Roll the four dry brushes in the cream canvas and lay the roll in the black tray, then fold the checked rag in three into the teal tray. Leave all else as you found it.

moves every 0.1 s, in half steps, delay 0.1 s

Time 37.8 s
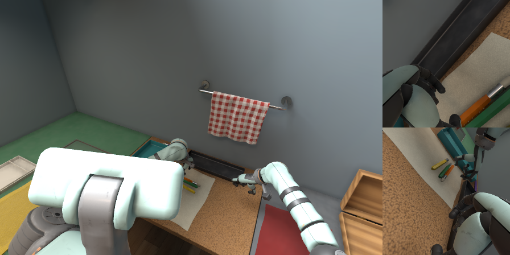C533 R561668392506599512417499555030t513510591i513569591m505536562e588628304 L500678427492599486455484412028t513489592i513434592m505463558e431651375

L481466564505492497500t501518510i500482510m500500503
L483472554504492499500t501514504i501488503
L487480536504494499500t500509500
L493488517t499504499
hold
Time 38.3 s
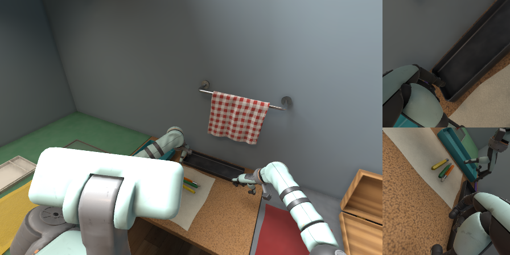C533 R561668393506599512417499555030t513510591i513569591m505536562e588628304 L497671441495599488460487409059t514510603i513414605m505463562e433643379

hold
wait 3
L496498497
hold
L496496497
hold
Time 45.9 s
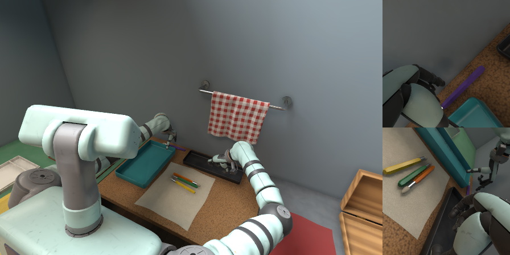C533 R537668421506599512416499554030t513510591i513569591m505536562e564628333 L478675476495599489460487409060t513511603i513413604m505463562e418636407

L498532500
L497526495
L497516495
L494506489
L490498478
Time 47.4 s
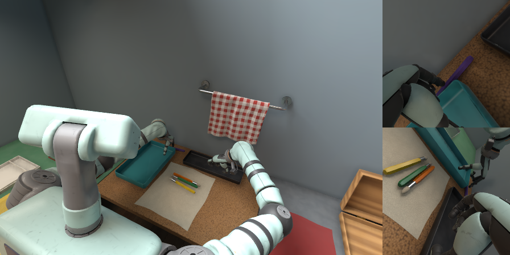C533 R537668421506599512416499554030t513510591i513569591m505536562e564628333 L474679468495599489460488409060t513511603i513413604m505463562e411645405

L482498460
L483496462
L488496477
L495496493i499499499
L502486502
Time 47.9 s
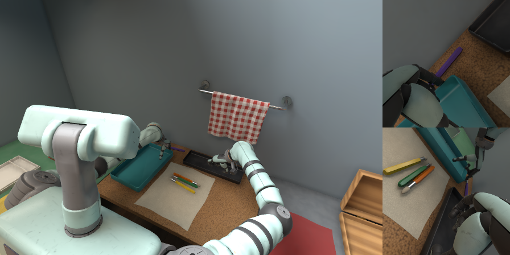C533 R537668421506599512416499554030t513510591i513569591m505536562e564628333 L470679460495599489460488409060t513511603i513412604m505463562e403652403

L505476507i499498499
L506468511i500497499
L506466511
L503476507
Li500499500
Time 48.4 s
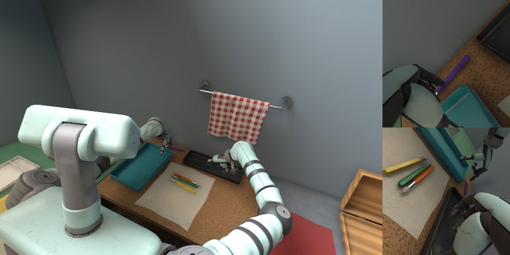C533 R537668421506599512416499554030t513510591i513569591m505536562e564628333 L472673463495599489460488409061t513511603i513411604m505463562e406648405

hold
L498496498
L500496500t500492501i500502501
L503498507502500498500t500489498i500508501
L505500517506498499500t500486494i500511497
L508506532511496498500t500487487i500512492
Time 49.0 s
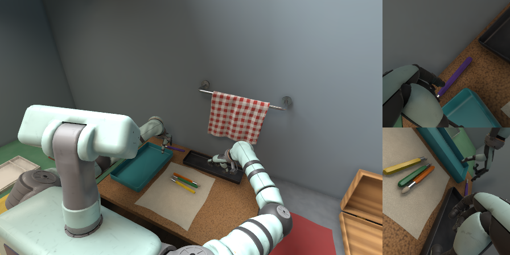C533 R537668421506599512416499554030t513510591i513569591m505536562e564628333 L472672465496599490460489409050t513502603i513416605m505463562e407647405

L514510544513494495500t500489488i500509489
L517508548514492493500t501489492i501509488
L515508548513492495500t502489497i501510493
L511506537511496496500t501492499i501510496
L506502522509498498500t501494500i501509499
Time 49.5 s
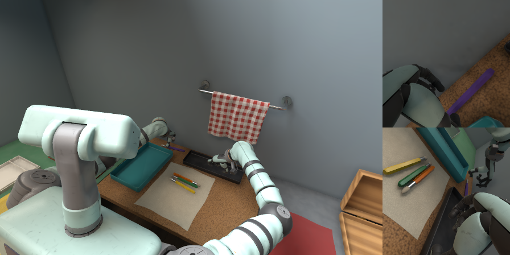C533 R537668421506599512416499554030t513510591i513569591m505536562e564628333 L477676478500600500466500406023t514484591i513434592m505463562e413643406

L502498509507498497500t500499499i500501499
Lt500501500i500501500
Lt499503500i500501500
Lt499500499i500504499m500500499
Lt500496498i501506498m500500497
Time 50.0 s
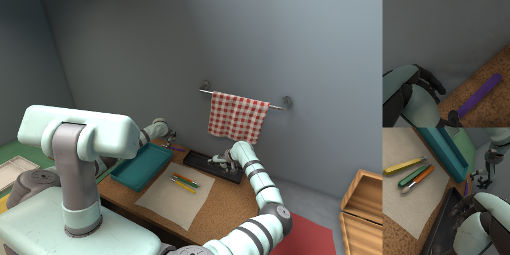C533 R537668421506599512416499554030t513510591i513569591m505536562e564628333 L478676480501600504466504406018t514483591i514440591m505463562e414642406

Lt500495499i501506499
L496496497t501495499m500500497
Lt500500501i499496501m500500503
Li499495501
hold
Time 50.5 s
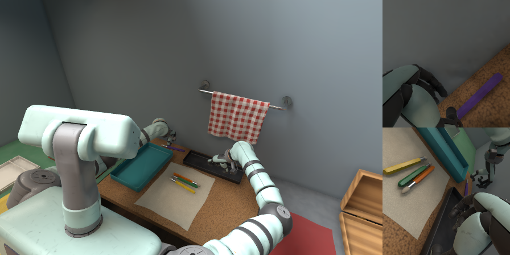C533 R537668421506599512416499554030t513510591i513569591m505536562e564628333 L477676480501600504466504406012t514478590i515444591m505463560e414642406

hold
hold
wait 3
L503506505496500501500
L504514509491498502500
L505522507
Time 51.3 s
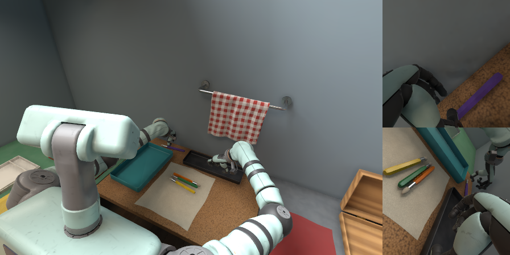C533 R537668421506599513416499554030t513510591i513569591m505536562e564628333 L478677480501600502467503406013t514479590i514444591m505463562e415641406

L503530507i499496501
L501532506i499495501
L501534506i499493501
L501534504i499492501
L501534504i499491501
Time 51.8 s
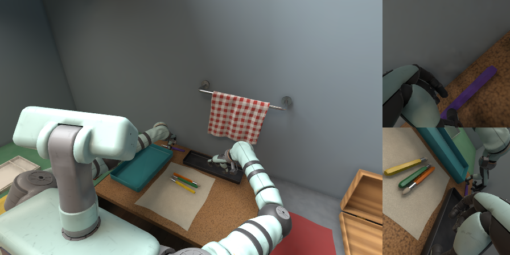C533 R537668420506599513416499554030t513510591i513569591m505536562e564629333 L478684481501600503467503406012t514479590i515446591m505463562e418642405

L501526506i499490501
L499518506
Li498489500
Li499489500
hold
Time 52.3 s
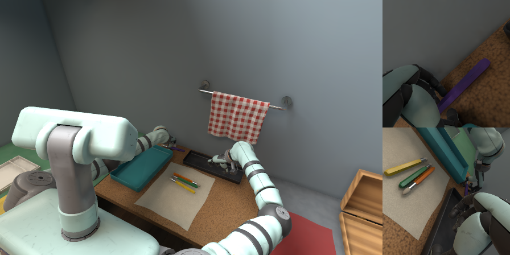C533 R537668420506599513416499554030t513510591i513569591m505536562e564629333 L478688481502600504467504406013t514479590i514444591m505463562e418643404

L501506506491500504500i499488500
hold
Lt501498500i500498501
L500506508t501495500i500503500
L501508506i501504500
L499508504i500505500
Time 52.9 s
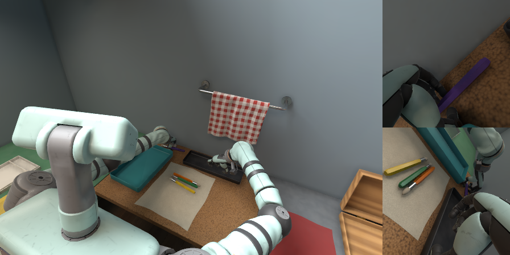C533 R537668421506599512416499555030t513510591i513569591m505536562e564629333 L478688481501600503467504406009t514477590i515447591m505463562e418643404

Li500504501
Lt500501501i500499501
L498506498t500499500i500500499m500500499
Lt500497499i500502499m500500497
Lt500496499i500502499
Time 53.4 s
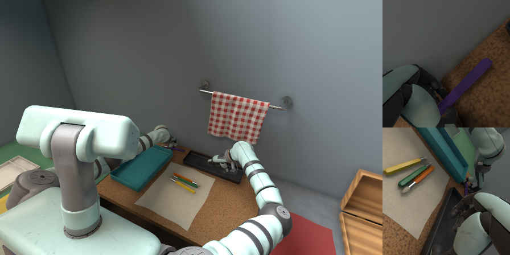C533 R537668421506599512416499554030t513510591i513569591m505536562e564629333 L478689481501600501467501406006t514476590i515451591m505463562e420642404

Lt501496499i501504499m500500497
L498504498t501496499i501505499m500500497
L498496498
L498488498
L499474496t500495498m500500497
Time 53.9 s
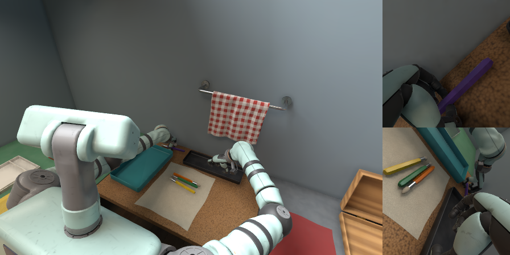C533 R537668421506599512416499554030t513510591i513569591m505536562e564629333 L478689482500600500467500405004t515474590i516453591m505463558e420642404

L499458494
L495444493
L494438491m500500498e489480512
L496458491
hold
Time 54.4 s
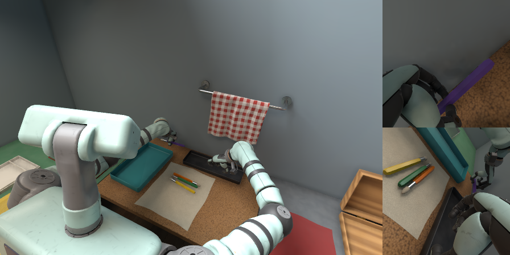C533 R537668421506599512416499554030t513510591i513569591m505536562e564628333 L478677481500600500467500406003t515474590i516453591m505463554e417640406

L498496498m500499499
hold
L499496494
L506492481500502500500
L513490466498502502500
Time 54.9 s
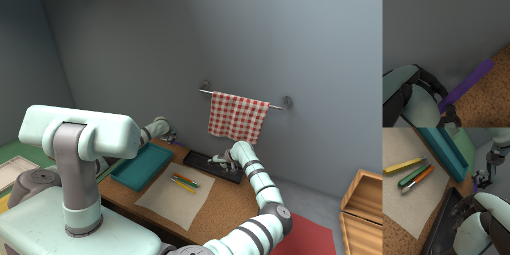C533 R537668421506599512416499554030t513510591i513569591m505536562e564628333 L478676480500600500467500406004t515474590i516453591m505462553e416639407

L524488442493504503500
L535484419491506502500
L539480406491508502500
L542482400491508502500
L544492401491508504500
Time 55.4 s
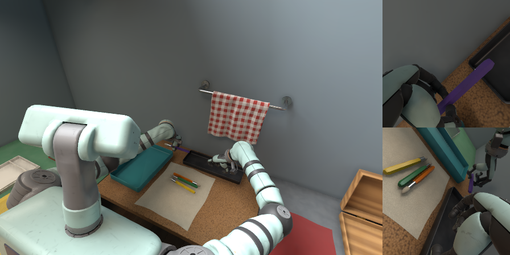C533 R537668421506599512416499554030t513510591i513569591m505536562e564628333 L487672460498600494462494408004t515474590i516453591m505462553e416645404

L544504403491508504500
L542516402491506504500
L539526406489506504500
L535530419491506502500
L527534436493506503500e513510486
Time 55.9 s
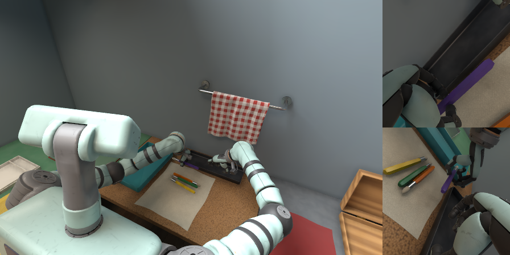C533 R537668421506599512416499554030t513510591i513569591m505536562e564628333 L499677434494599487456485411004t515474590i516453591m505462553e423653397

L516534460e500496502
L506532481e495498503
L500524492
L498516498
L498506500
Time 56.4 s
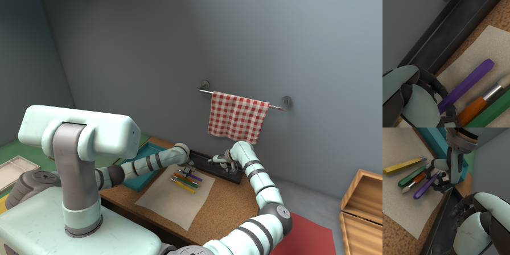C533 R537668421506599512416499554030t513510591i513569591m505536562e564628333 L502686427492599485455483412004t515474590i516453591m505462553e424655395

hold
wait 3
L496496501
hold
hold
hold
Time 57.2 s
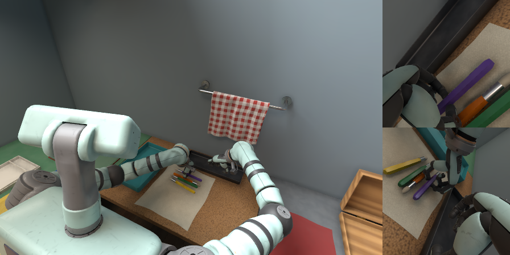C533 R537668421506599512416499554030t513510591i513569591m505536562e564628333 L502686427492599485455483412004t515474590i516453591m505462553e424656395

L496494497t500498499i500502499
L496492497t501500500i500501500
L498490500t500501500i500499500
L498486500t500502500i500499500
L498482498t499503500i500498500
L498478498t500503500i500497500
